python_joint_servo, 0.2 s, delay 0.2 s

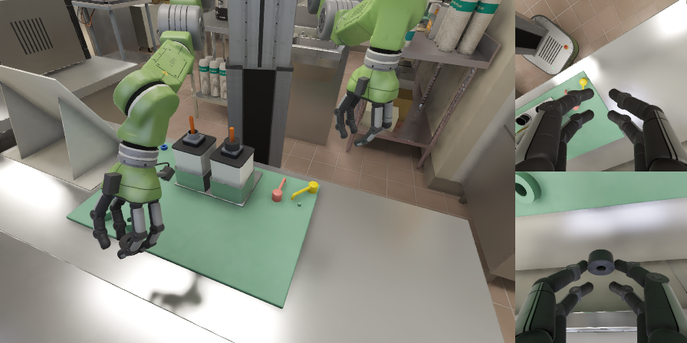R joints -1 30 25 35 144 73 101, 742 -243 952, 45 -22 -86, 44 90 0, 35, tips 18 -25 147, 18 26 147, -18 19 146, -18 -20 146. L joints 2 -12 77 47 121 146 -23, 512 213 1051, 0 0 -100, 79 61 0, 21, tips 18 18 147, 18 -18 146, -18 -18 147, -18 18 147. Torso joints 841. Base. Camera 1013 -21 1353, -77 2 -64, 0 100 4
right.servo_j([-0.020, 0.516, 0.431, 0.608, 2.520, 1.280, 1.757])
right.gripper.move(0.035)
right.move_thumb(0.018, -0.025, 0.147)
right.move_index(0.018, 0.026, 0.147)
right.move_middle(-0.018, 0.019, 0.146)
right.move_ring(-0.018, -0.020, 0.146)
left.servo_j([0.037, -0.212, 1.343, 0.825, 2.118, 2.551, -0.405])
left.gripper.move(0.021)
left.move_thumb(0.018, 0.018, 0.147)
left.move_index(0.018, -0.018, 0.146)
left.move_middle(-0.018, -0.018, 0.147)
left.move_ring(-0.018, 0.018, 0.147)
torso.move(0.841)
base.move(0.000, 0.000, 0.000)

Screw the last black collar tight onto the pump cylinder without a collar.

right.servo_j([-0.036, 0.066, 0.812, 0.955, 2.460, 1.608, 1.495])
right.gripper.move(0.020)
right.move_thumb(0.018, -0.022, 0.146)
right.move_index(0.018, 0.021, 0.146)
right.move_middle(-0.018, 0.022, 0.146)
right.move_ring(-0.018, -0.022, 0.146)
